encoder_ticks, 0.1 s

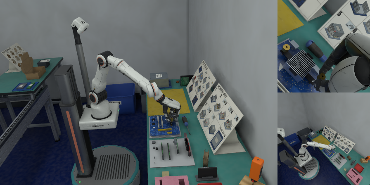R joints 36 19 98 25 52 -91, 615 -268 74, 0 -4 -100, 96 28 -1, 3, tips 23 49 176, 22 83 178, 9 63 89, -14 61 80, -31 59 72. Torso joints 429. Base. Camera 513 -1717 1048, -7 89 -46, 100 3 -9
2458,2259,3162,2337,2645,1014,3,23,49,176,22,83,178,9,63,89,-14,61,80,-31,59,72,429,0,0,2048

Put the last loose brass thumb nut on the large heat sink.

2465,2275,3154,2351,2663,998,0,23,61,173,25,72,175,9,63,89,-14,61,80,-30,59,72,429,0,0,2048
